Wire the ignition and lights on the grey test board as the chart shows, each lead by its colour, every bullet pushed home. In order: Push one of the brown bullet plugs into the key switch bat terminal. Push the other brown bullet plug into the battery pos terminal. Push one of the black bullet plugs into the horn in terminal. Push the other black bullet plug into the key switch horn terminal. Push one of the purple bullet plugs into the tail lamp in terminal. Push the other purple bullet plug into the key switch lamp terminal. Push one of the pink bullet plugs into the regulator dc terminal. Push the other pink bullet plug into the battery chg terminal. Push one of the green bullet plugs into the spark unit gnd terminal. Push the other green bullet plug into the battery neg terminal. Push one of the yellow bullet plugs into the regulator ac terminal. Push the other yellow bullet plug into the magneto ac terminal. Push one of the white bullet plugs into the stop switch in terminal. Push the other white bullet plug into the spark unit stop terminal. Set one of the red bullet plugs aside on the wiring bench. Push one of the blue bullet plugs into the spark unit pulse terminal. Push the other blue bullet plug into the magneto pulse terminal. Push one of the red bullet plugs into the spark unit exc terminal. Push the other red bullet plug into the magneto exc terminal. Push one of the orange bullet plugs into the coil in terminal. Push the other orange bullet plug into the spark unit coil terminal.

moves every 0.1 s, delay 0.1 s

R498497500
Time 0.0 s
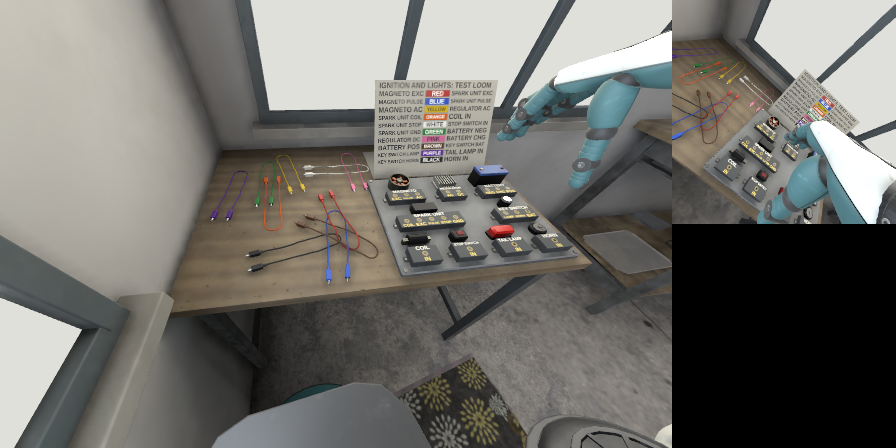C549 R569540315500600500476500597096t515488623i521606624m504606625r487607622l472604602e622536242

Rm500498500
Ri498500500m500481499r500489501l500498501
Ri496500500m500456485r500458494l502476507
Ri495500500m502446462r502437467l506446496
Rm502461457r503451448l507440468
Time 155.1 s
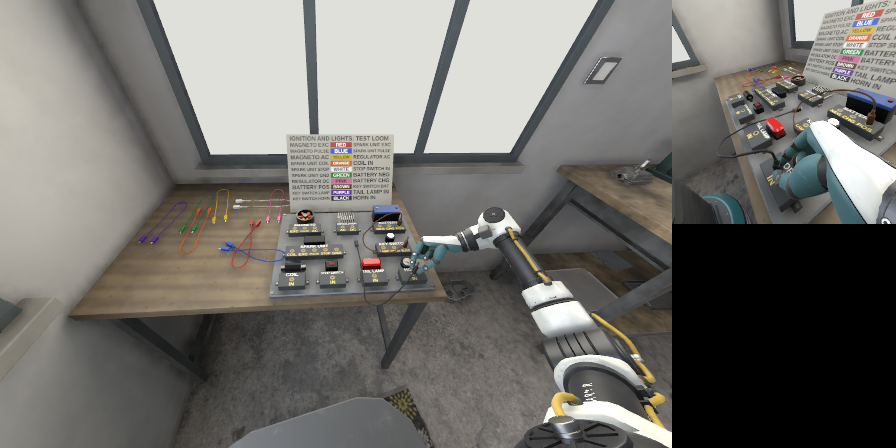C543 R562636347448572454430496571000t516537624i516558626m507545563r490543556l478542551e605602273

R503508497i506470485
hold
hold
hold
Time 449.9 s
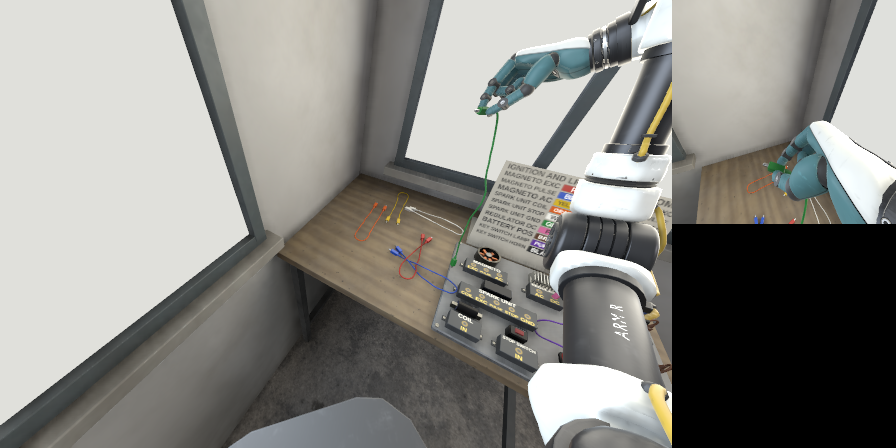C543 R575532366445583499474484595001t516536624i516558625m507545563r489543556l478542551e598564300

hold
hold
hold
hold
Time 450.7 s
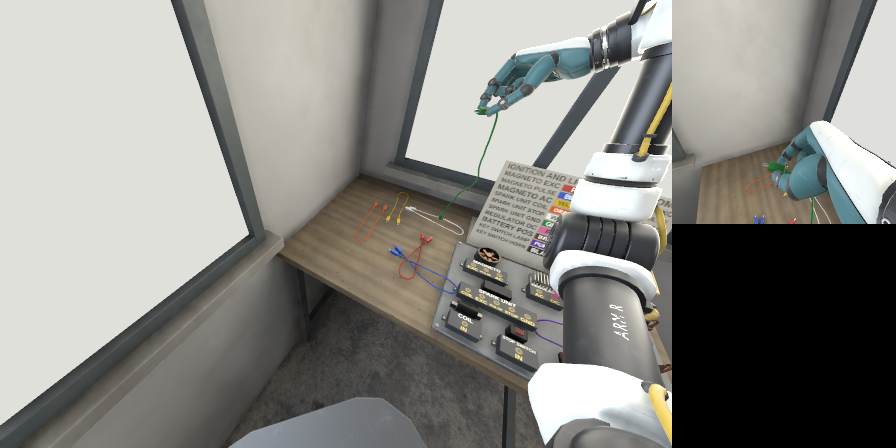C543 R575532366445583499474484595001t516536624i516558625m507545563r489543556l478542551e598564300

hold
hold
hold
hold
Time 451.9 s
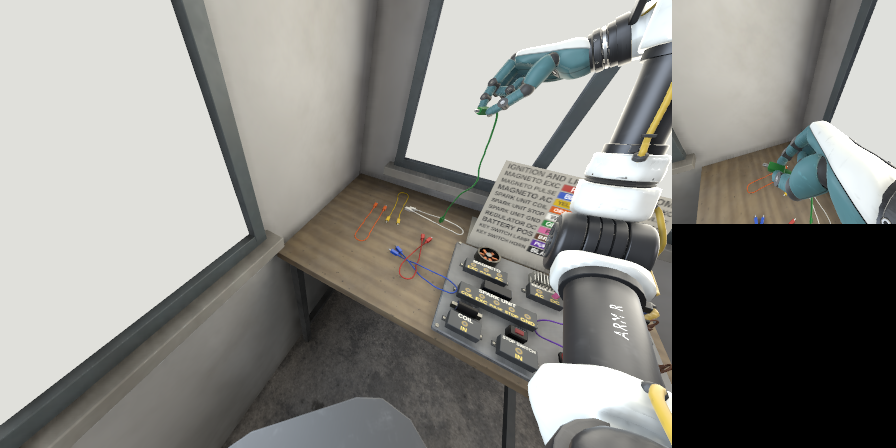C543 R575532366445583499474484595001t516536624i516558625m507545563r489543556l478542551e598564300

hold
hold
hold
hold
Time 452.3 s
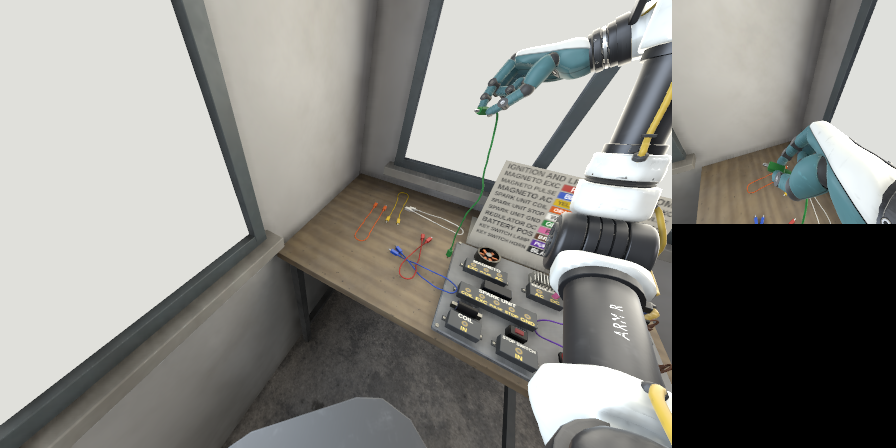C543 R575532366445583499474484595001t516536624i516558625m507545563r489543556l478542551e598564300

hold
hold
hold
hold
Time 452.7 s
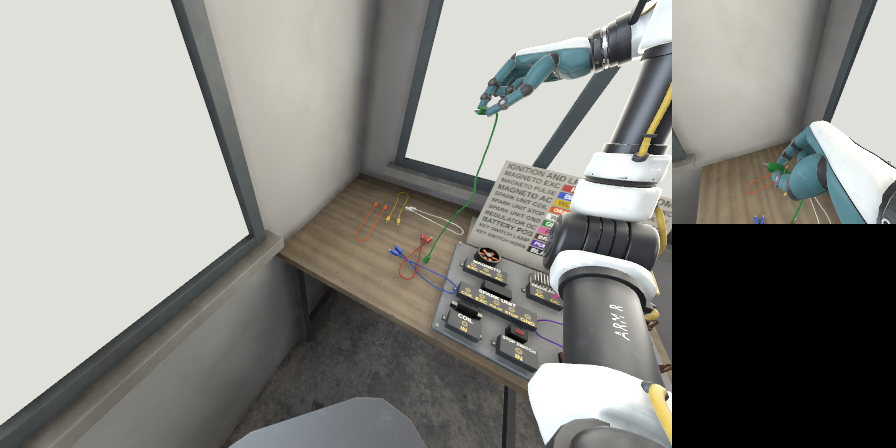C543 R575532366445583499474484595001t516536624i516558625m507545563r489543556l478542551e598564300

hold
hold
Rt501512496i501490497
hold
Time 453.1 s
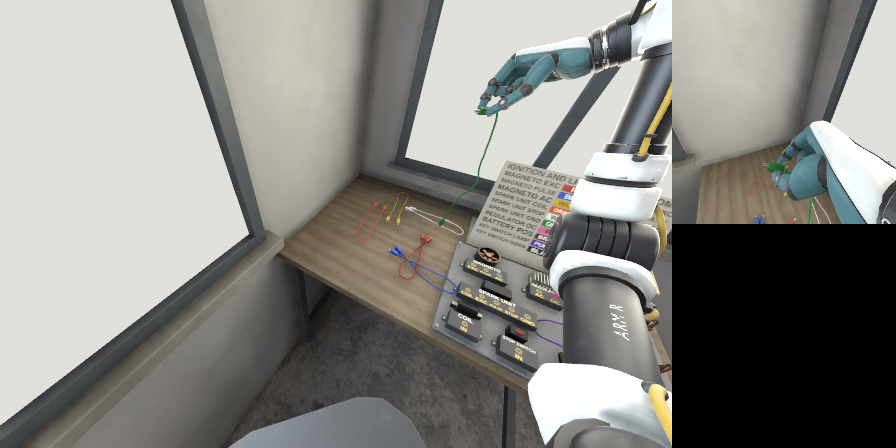C543 R575532366445583499474484595001t516536624i516558625m507545563r489543556l478542551e598564300

hold
hold
hold
hold
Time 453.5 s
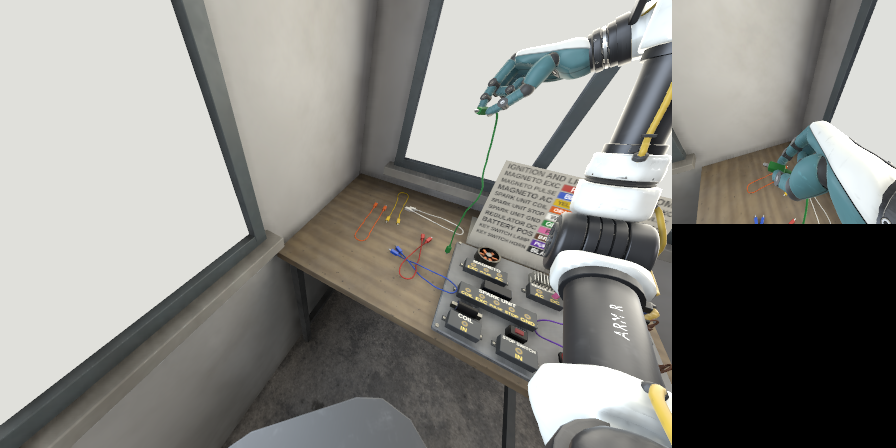C543 R575532366445583499474484595000t515536624i516558626m507545563r489543556l478542551e598564300

hold
hold
hold
Ri502488496
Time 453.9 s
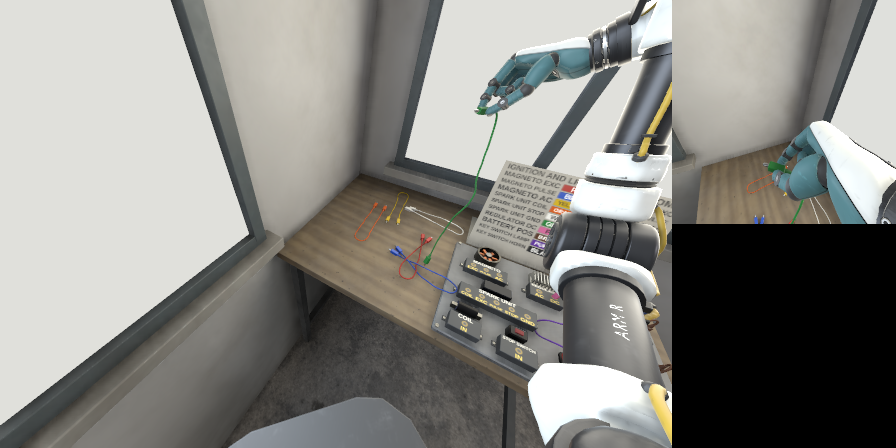C543 R575532366445583499474484595000t515536624i516558626m507545563r489543556l478542551e598564300

hold
hold
hold
hold
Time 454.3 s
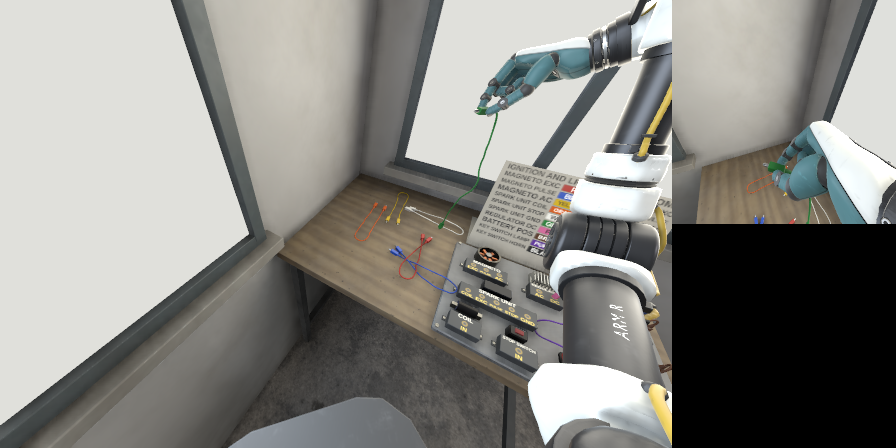C543 R575532366445583499474484595000t515536624i516558626m507545563r489543556l478542551e598564300

hold
hold
hold
hold
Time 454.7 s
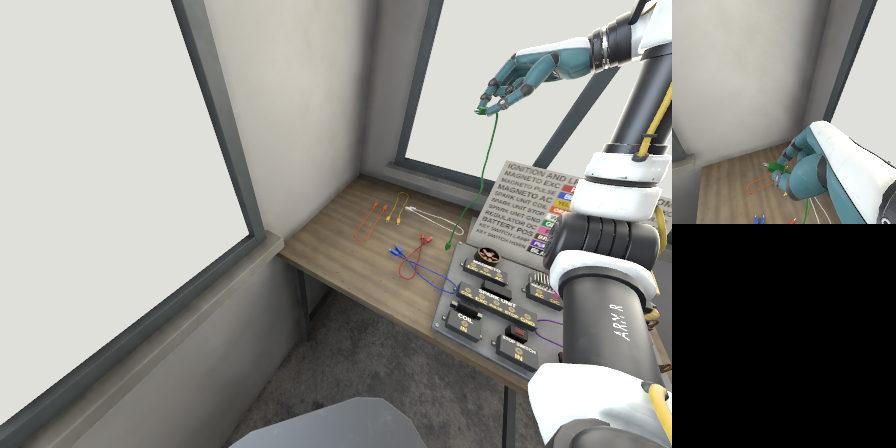C543 R575532366445583499474484595000t515536624i516558626m507545563r489543556l478542551e598564300

hold
hold
hold
hold
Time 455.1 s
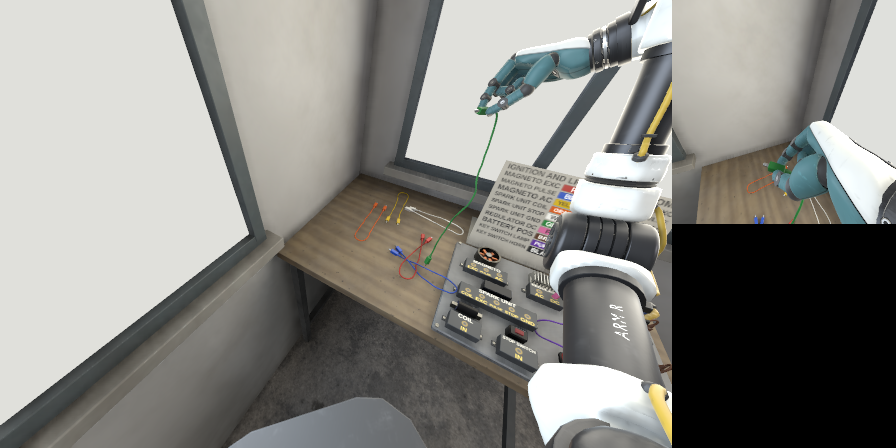C543 R575532366445583499474484595000t515536624i516558626m507545563r489543556l478542551e598564300

hold
hold
hold
hold
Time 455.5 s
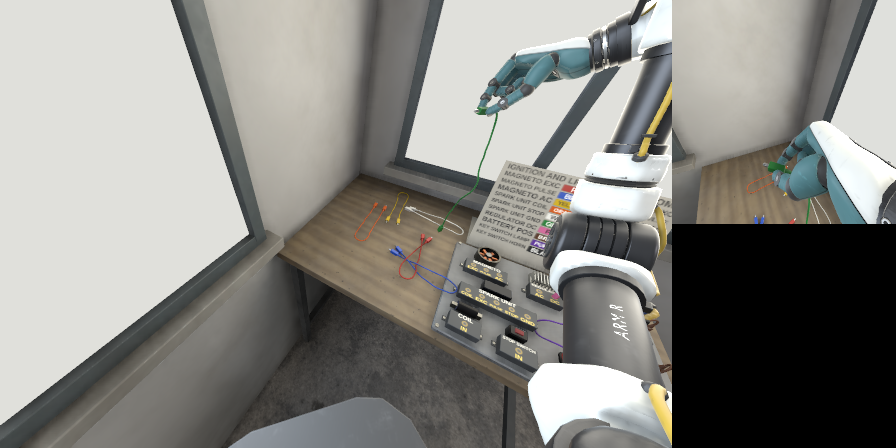C543 R575532366445583499474484595000t515536624i516558626m507545563r489543556l478542551e598564300

hold
hold
hold
hold
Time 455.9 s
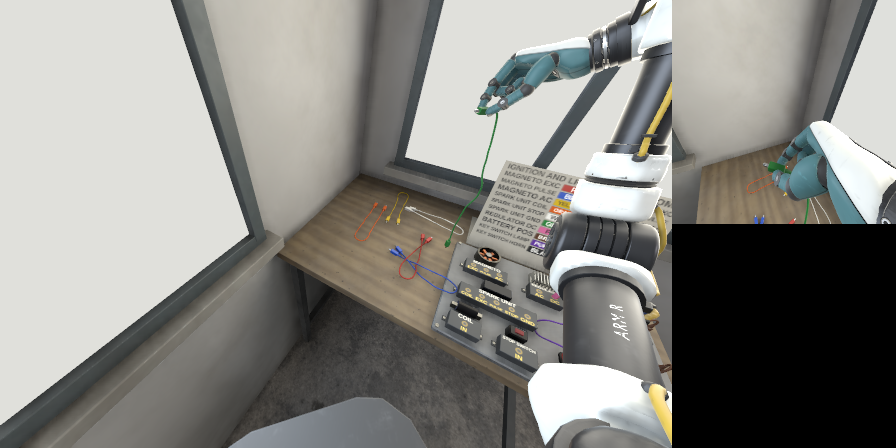C543 R575532366445583499474484595000t515536624i516558626m507545563r489543556l478542551e598564300

R502502498t500513496i502486495
R503503498t501516494i503483493
R504505497
R505507497t501517494i503482493
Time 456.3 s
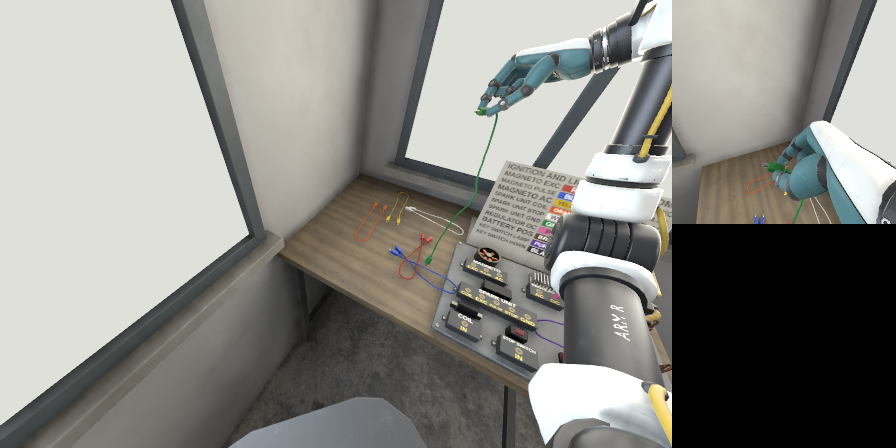C543 R575533366445583499474484595000t515536624i516558625m507545563r489543556l478542551e598564300

R506509496t502517494
R506510496
R506511496
R506511496
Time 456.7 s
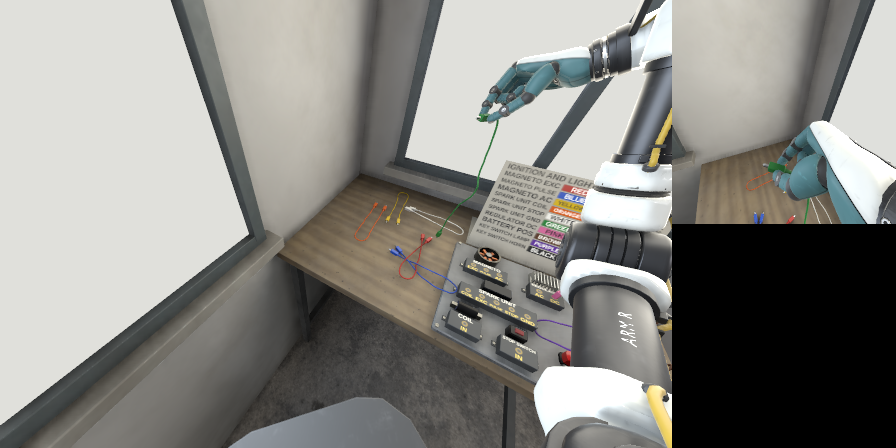C543 R577535365445583499474484595000t515536624i516558625m507545563r489543556l478542551e601566297

R506510496
R505509496
R504508497500499500500
R503507498
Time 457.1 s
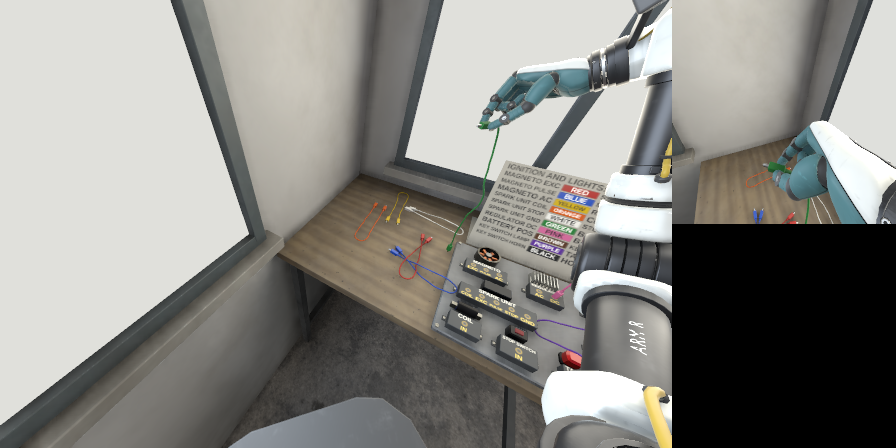C543 R578539364445583499474484595000t515536624i516558625m507545563r489543556l478542551e605567293

R502507499500499499500
R502506499
R502506498500499499500
R502506498
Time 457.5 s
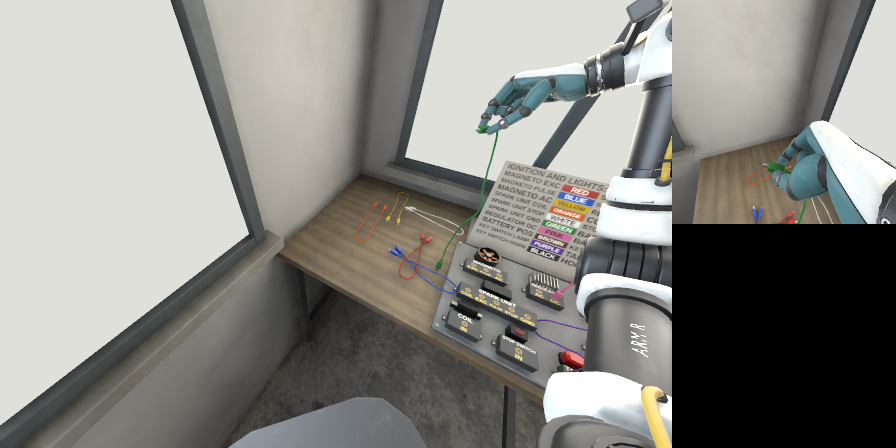C543 R578541364446584498473484595000t515536624i516558625m507545563r489543556l478542551e606568292

R502506498500499499500
R502505499
R502505499501499499500
R502506499
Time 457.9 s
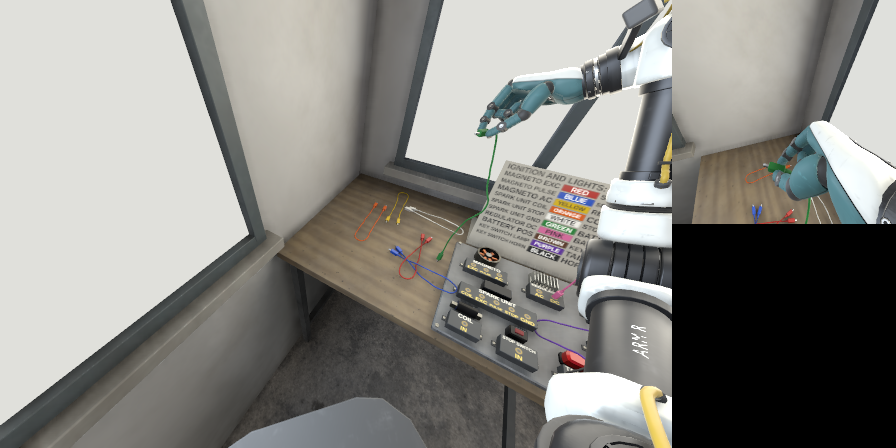C543 R578542364447585498471485595000t515536624i516558625m507545563r489543556l478542551e606568291

R502506498500498499500
R502507497500497499500
R502509497500495497500
R503512496501494495500
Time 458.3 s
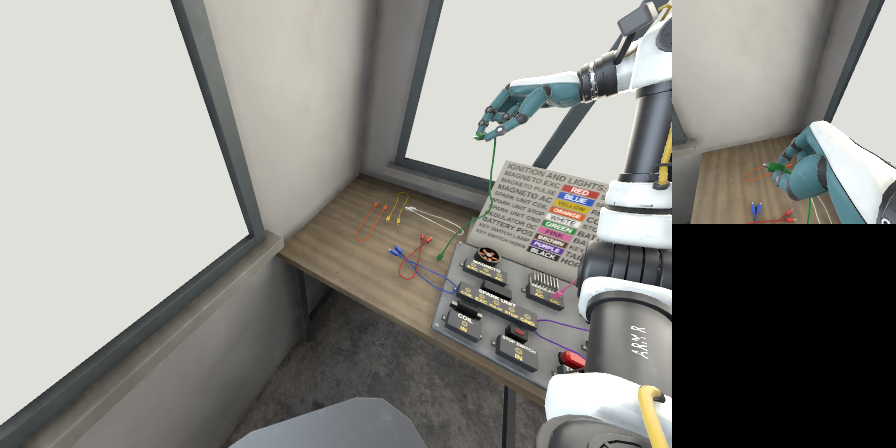C543 R579544364448586496468485594000t515536624i516558625m507545563r489543556l478542551e606569291

R504515495501491493500
R505519493502488491500
R506524492503484489500
R506529491505481486500
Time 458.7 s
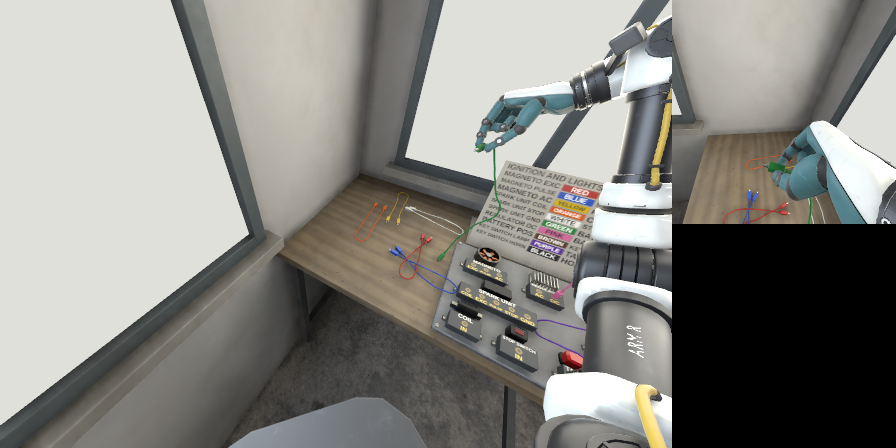C543 R580550362458591492454487588000t515536624i516558625m507545563r489543556l478542551e606570291

R506535490506478485500
R505541490508477485500
R505545490509476485500
R505546490511476486500
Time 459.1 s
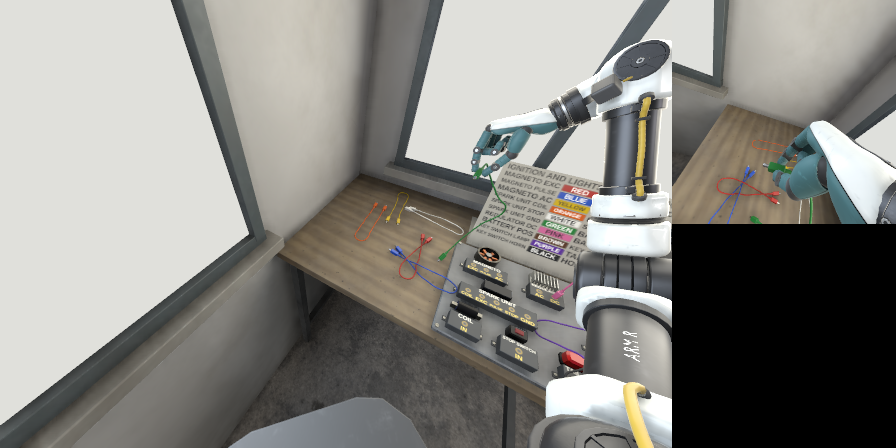C543 R582564359480598491429492570000t515536624i516558625m507545563r489543556l478542551e607573289

R504541491510478488500
R504535492509482491500t502519493i503481492
R504525493507487494500t502518493i503482493
R503517495505491496500t502517494
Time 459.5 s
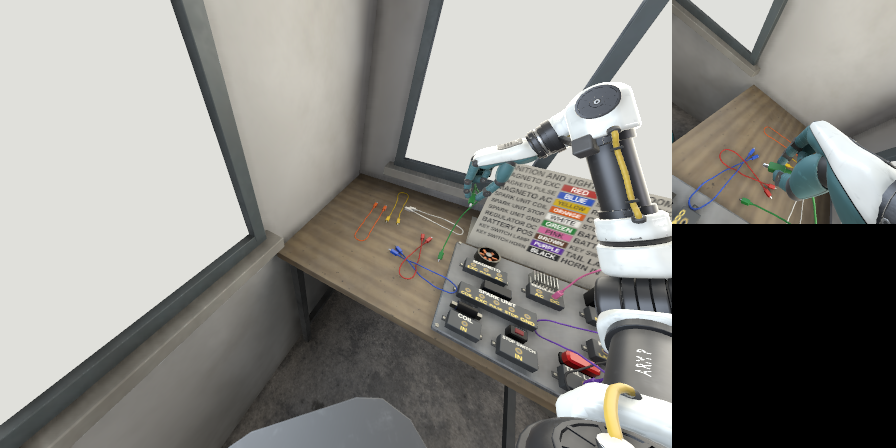C543 R584579357497600500412498546000t515536624i516558625m507545563r489543556l478542551e612576282

R503509496
hold
hold
hold
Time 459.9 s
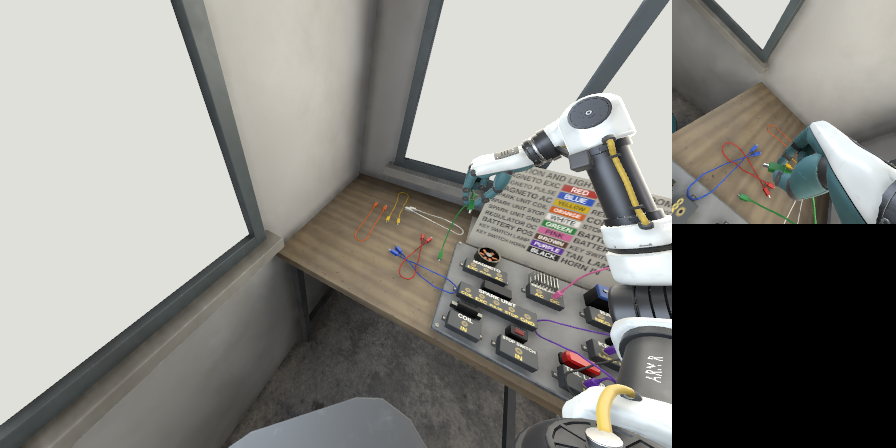C543 R584582356500600504409499541000t515536624i516558625m507545563r489543556l478542551e614575278

hold
hold
R503503498
R504504499
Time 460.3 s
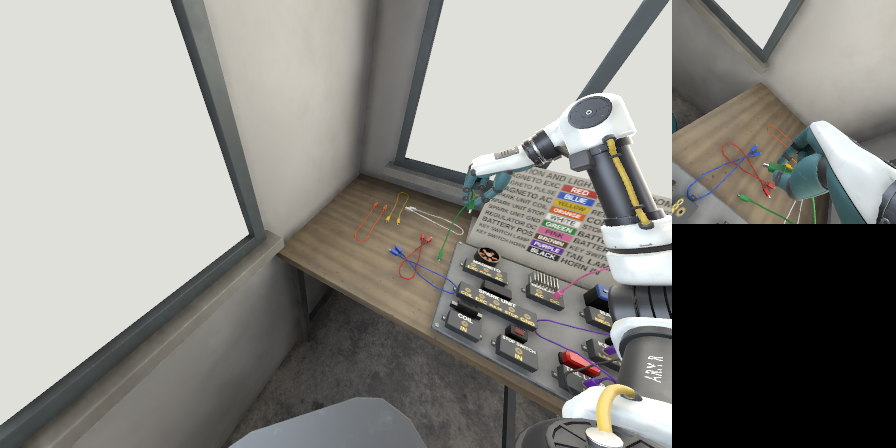C543 R584582356500600503409499542000t515536624i516558625m507545563r489543556l478542551e614575278

hold
hold
hold
hold
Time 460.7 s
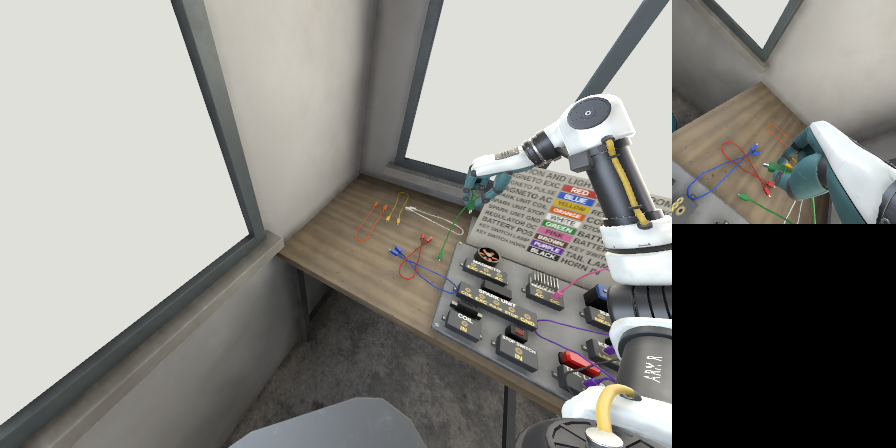C543 R585582357500600503409499542000t515536624i516558625m507545563r489543556l478542551e614575278

R501503501501498500500
R499505504502496500500
R496510508504492499500
R494512510505489498500
R493514512506487498500
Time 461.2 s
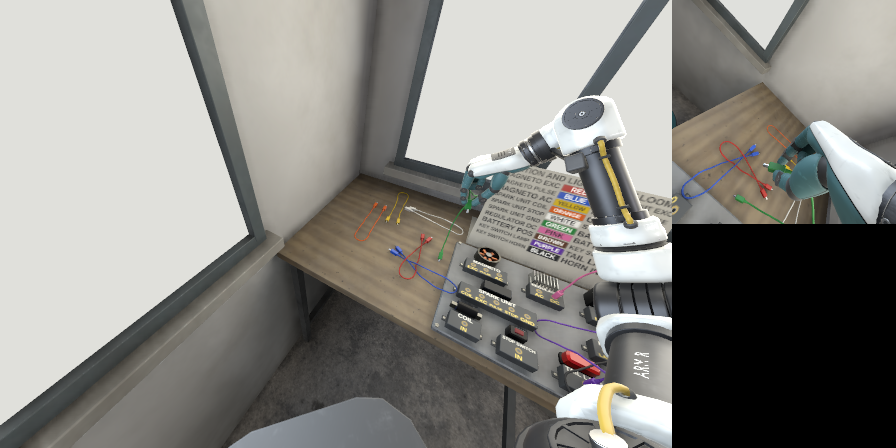C543 R584584359500600506407498537000t515536624i516558625m507545563r489543556l478542551e611578281

R493514512507487498500
R496513508506490499500
R498509503505492499500
R501506500
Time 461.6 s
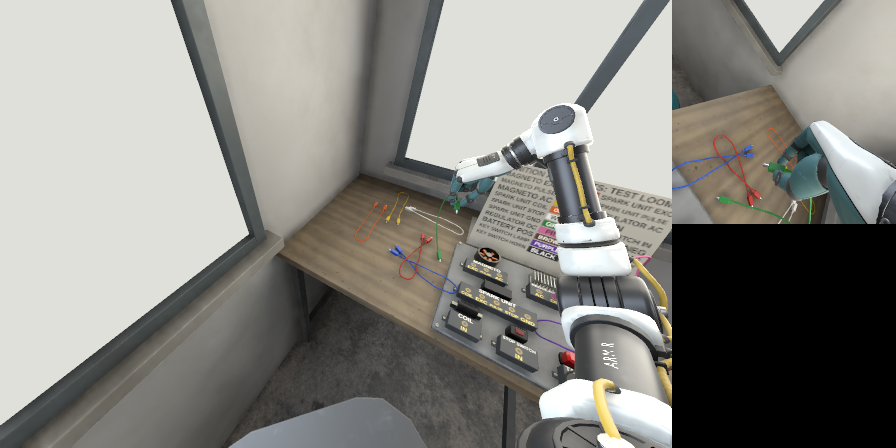C543 R581588364501599514402498521000t515536624i516558625m507545563r489543556l478542551e605583287

R501503499502498500500
hold
hold
hold
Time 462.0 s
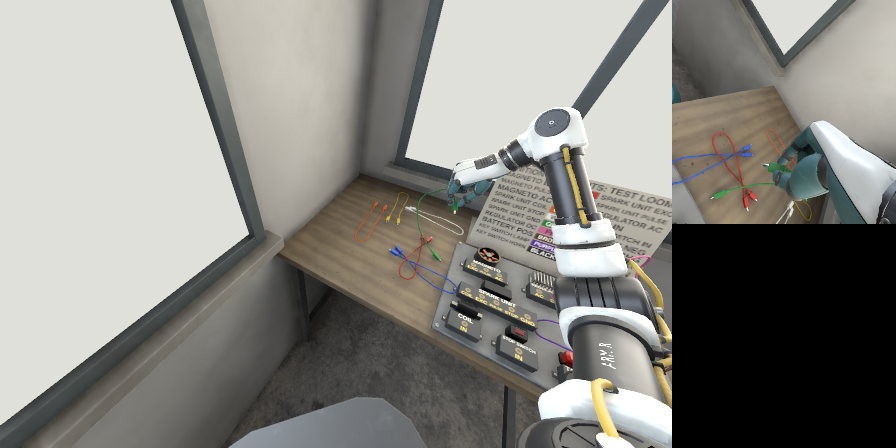C543 R581589365501598517401498517000t515536624i516558625m507545563r489543556l478542551e605584287

hold
hold
B499501494
B498503482
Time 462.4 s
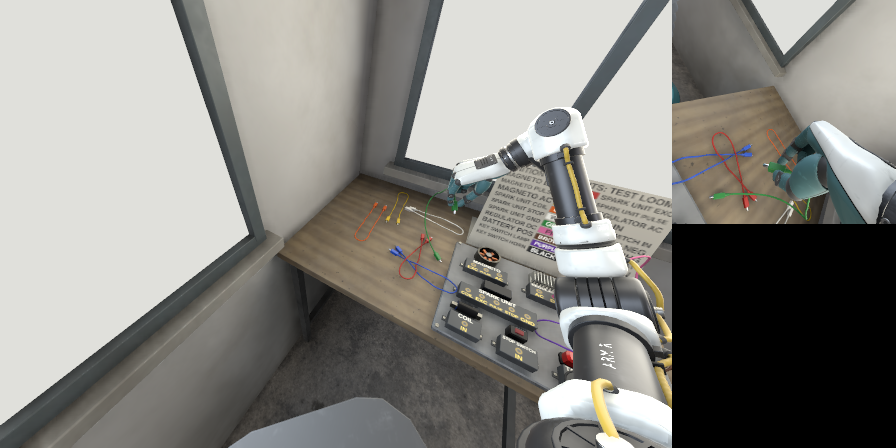C543 R581589365501598517401498517000t515536624i516558625m507545563r489543556l478542551e605584287

B496506465
B495508451
B493511440
B492512431
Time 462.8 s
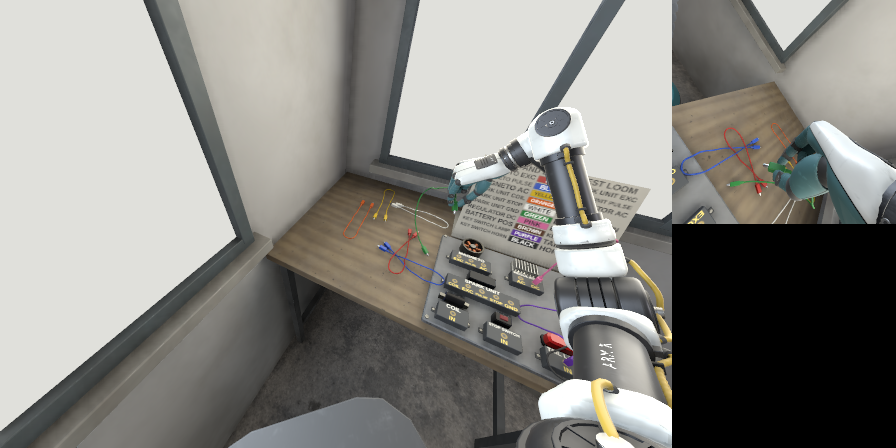C543 R581589365501598517401498517000t515536624i516558625m507545563r489543556l478542551e605584287

B492513427
B492513425
B492513427
B493512434
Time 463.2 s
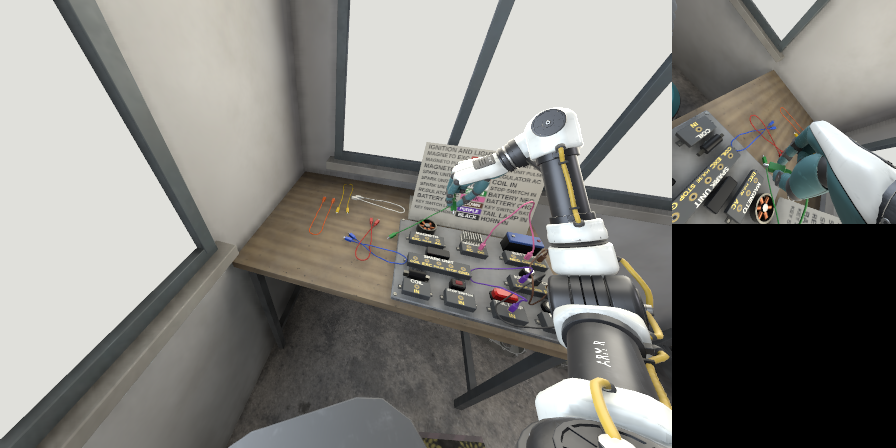C542 R580589367501598518401498517000t515536624i516558625m507545563r489543556l478542551e603584293

B495511443
B496508457
B497505472
hold
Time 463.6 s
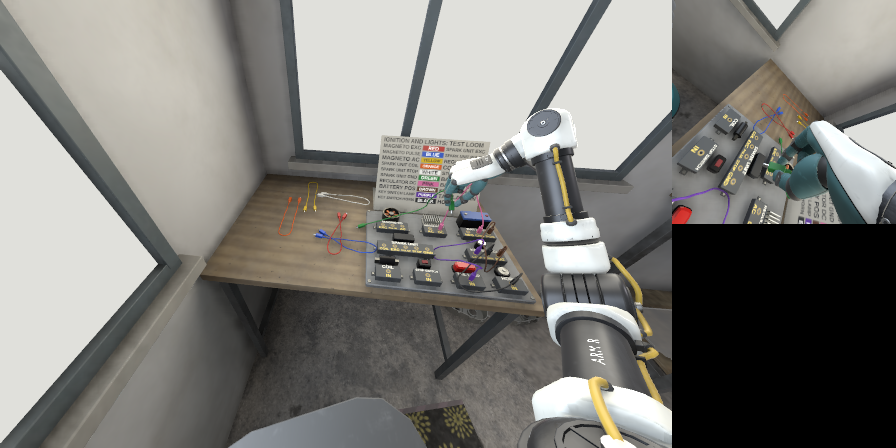C542 R580590368501598518401498517000t515536624i516558625m507545563r489543556l478542551e601585294

hold
R502501503
hold
hold
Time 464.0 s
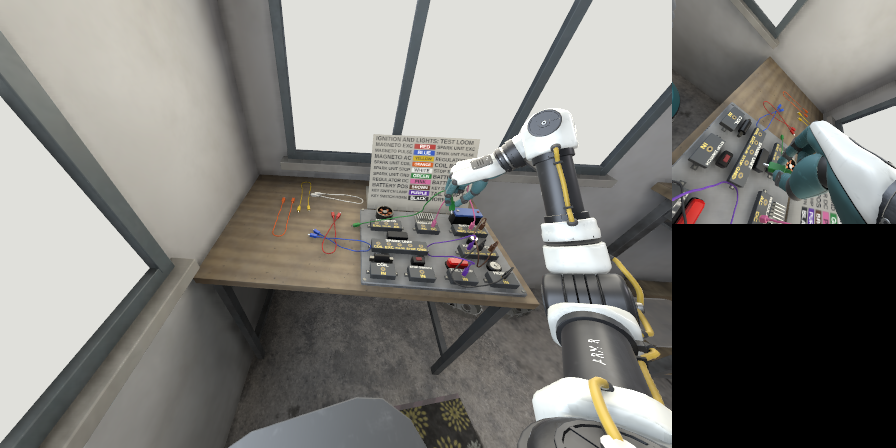C542 R580590368501598517401498517000t515536624i516558625m507545563r489543556l478542551e601585294

hold
hold
hold
hold
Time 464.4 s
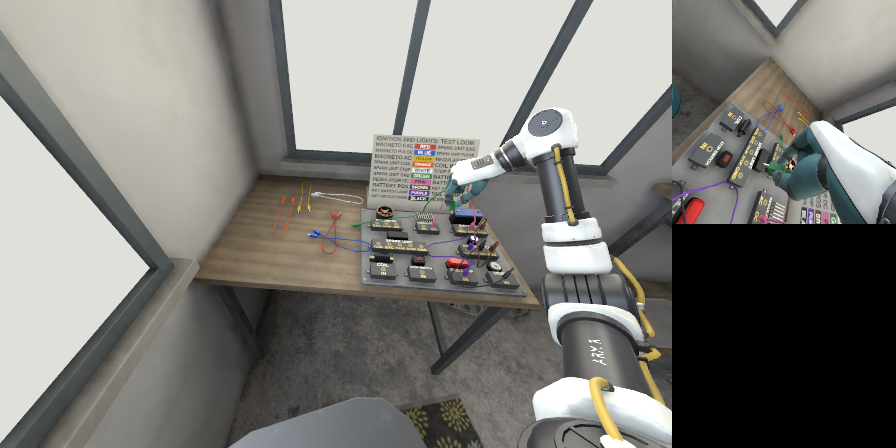C542 R580590368501598518401498517000t515536624i516558625m507545563r489543556l478542551e602585293

R500503504502498500500
R500506505504495500500
R499511507507490500500
R498515509510486500500
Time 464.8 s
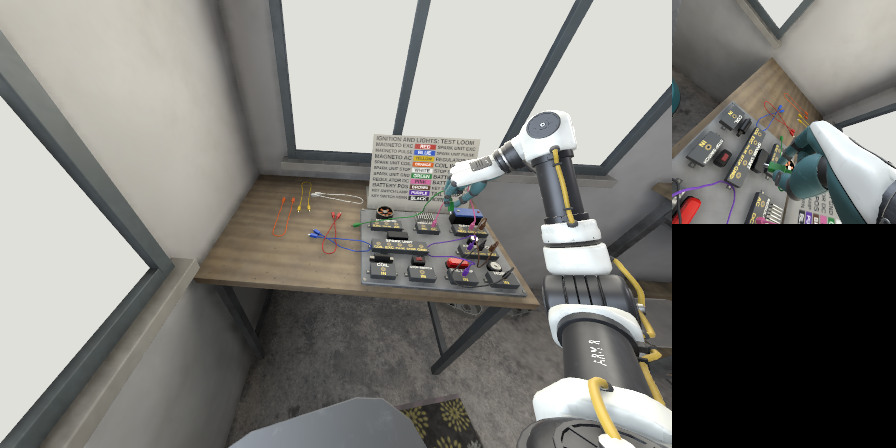C542 R580591368500598521401498512000t515536624i516558625m507545563r489543556l478542551e602585293

R497520510514482501500
R497523511518479502500
R497526510520476503500t503519493i503480492
R497528510520475505500t503517494i503482493
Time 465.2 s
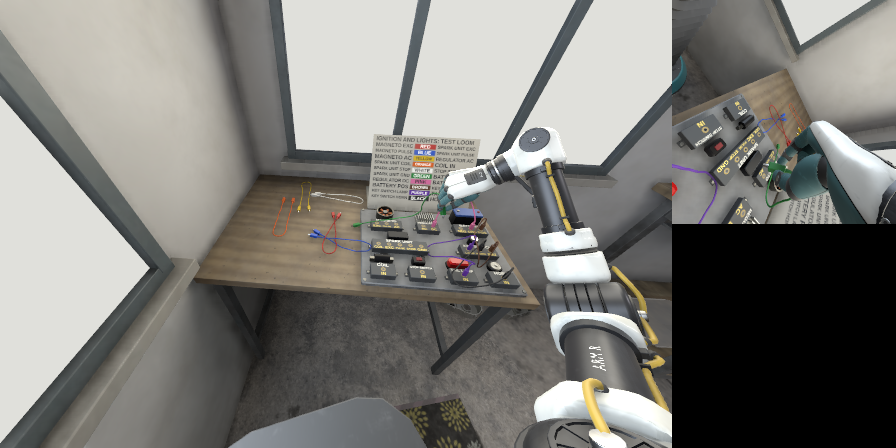C542 R578598372491591540401497486000t515536624i516558625m507545563r489543556l478542551e603588291

R498529509519476507500
R499529509517477508500
R500528508515481508500
R500529507512484507500
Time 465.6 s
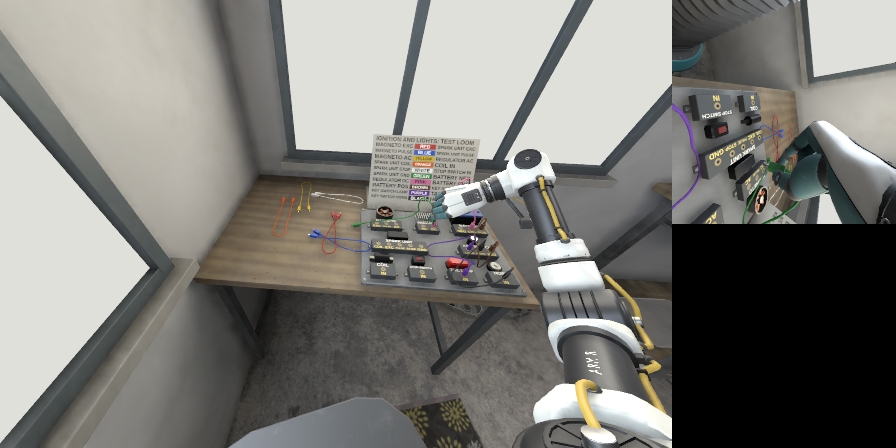C542 R576609375468578554411496454000t516536624i516558625m507545563r489543556l478542551e602591289

R501531505508488506500
R502532504505492504500
R502532503503496502500
R502532503
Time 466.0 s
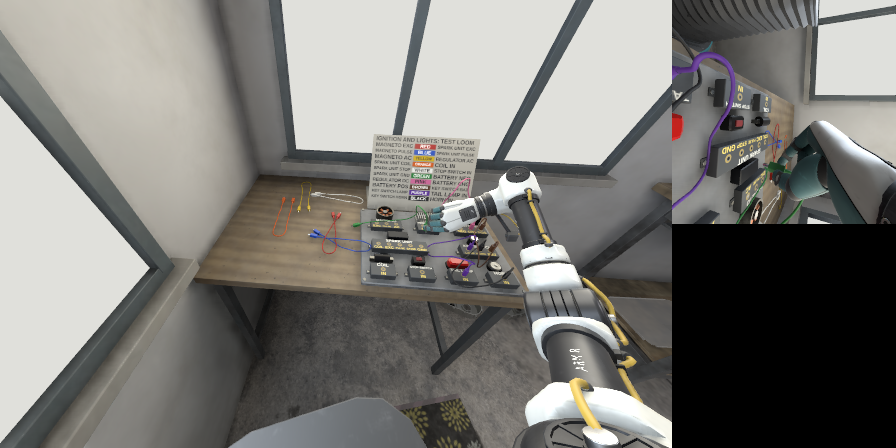C542 R575620376455569557419495441000t516536624i516558625m507545563r489543556l478542551e598594291

R502527503
R502522503
R502517503
R502511503
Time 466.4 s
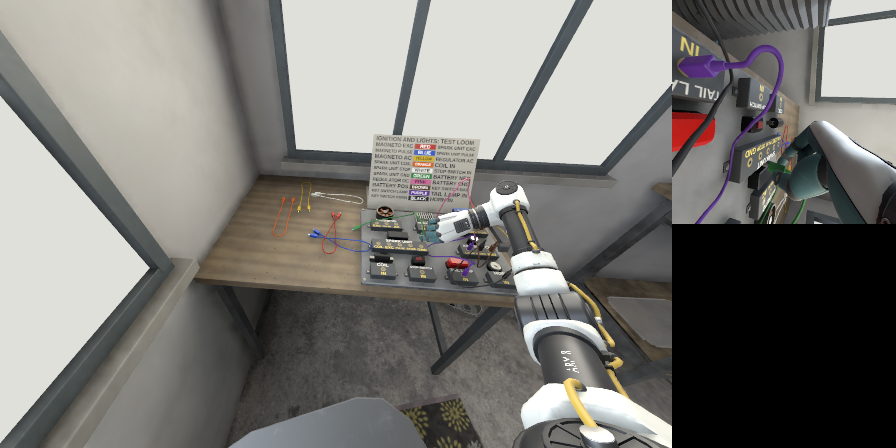C542 R575630376454568557420495441000t516536624i516558625m507545563r489543556l478542551e596597292

R502506503
R502503503
hold
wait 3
R502501505
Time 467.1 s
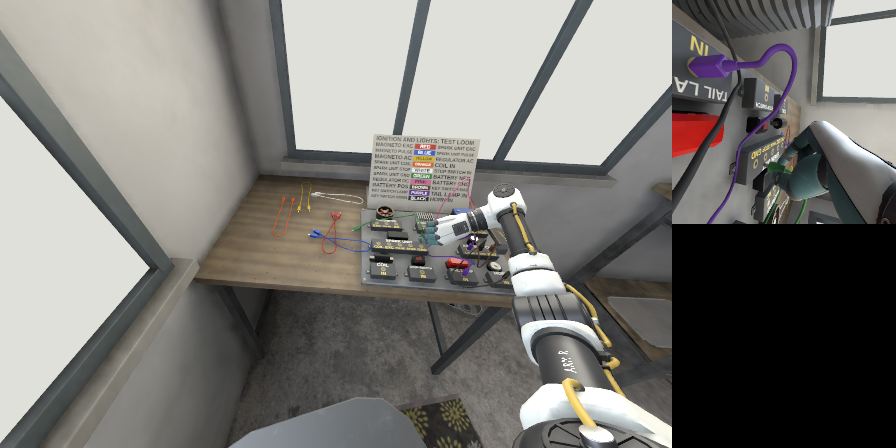C542 R575631376454568557419496441000t516536624i516558625m507545563r489543556l478542551e595598292

R502501507
hold
R501502505
hold
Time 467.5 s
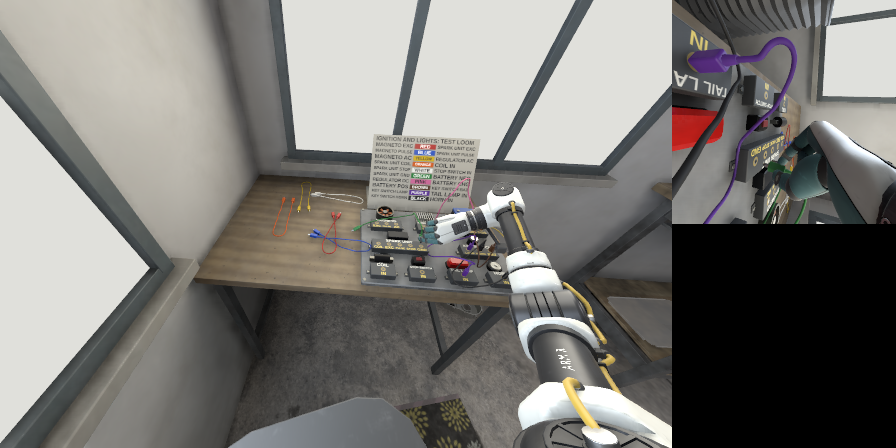C542 R575631377454568557420496441000t516536624i516558625m507545563r489543556l478542551e594598293

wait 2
R503503503t501516494i503483493
R504506501t501514495i503484494
R504508500t501513496i503486495
R504509500t500512496
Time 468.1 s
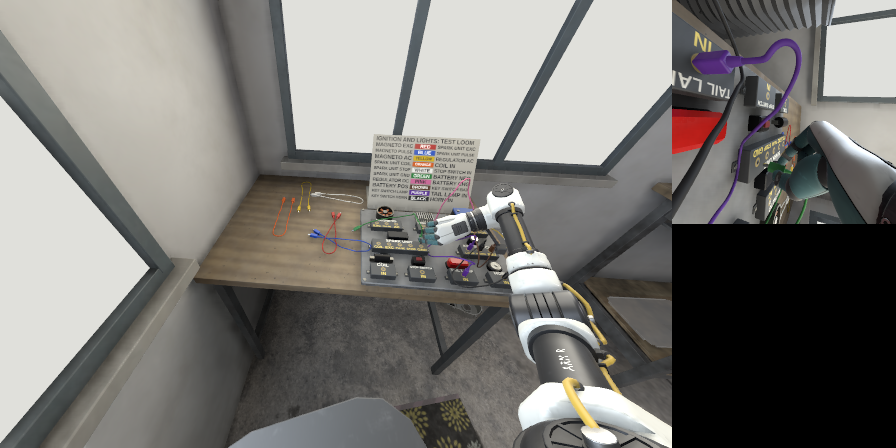C542 R575632376454568557419496441000t515536624i516558625m507545563r489543556l478542551e594598293

R504508501i502487495
R504507501t501511496
R504505501i501488496
R504504500t502511497
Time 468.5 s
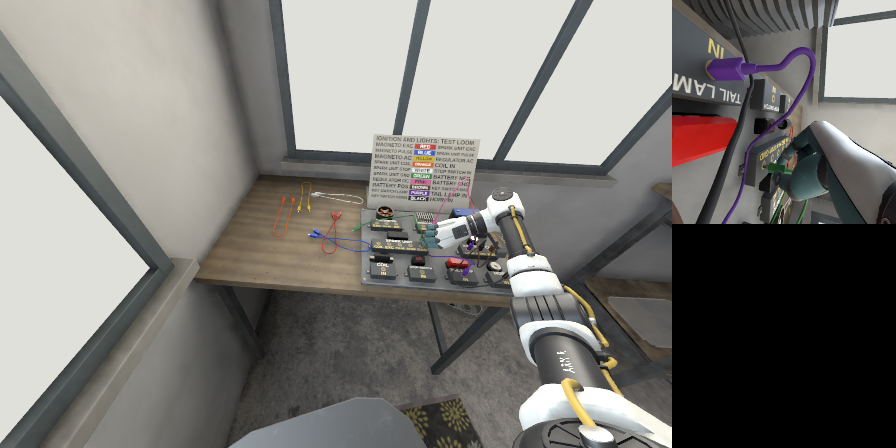C542 R576634375454568557420495441000t514536624i517557625m507545563r489543556l478542551e595599292

Rt503513496i502486495
Rt503515495i502483493
Rt504517494i503481492
Rt504519493i503479491
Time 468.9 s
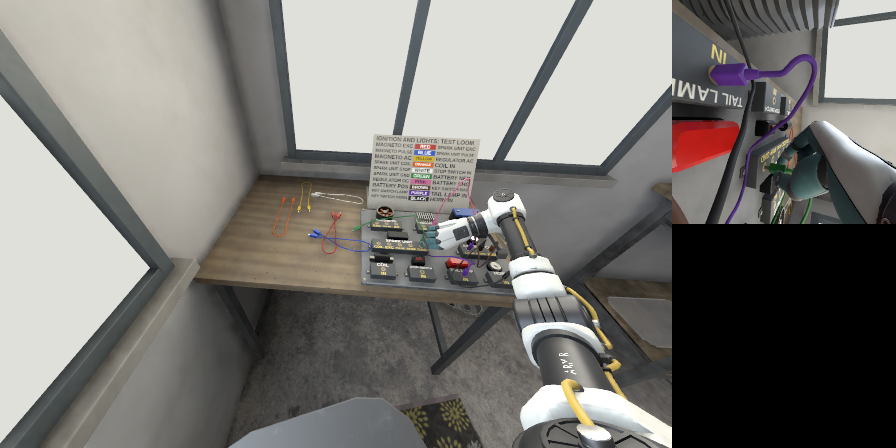C542 R576635375454568557420496441000t514536624i516558625m507545563r489543556l478542551e595599291

Rt504522491i503477490
Rt504522491i500476489
hold
R504503504t507522491
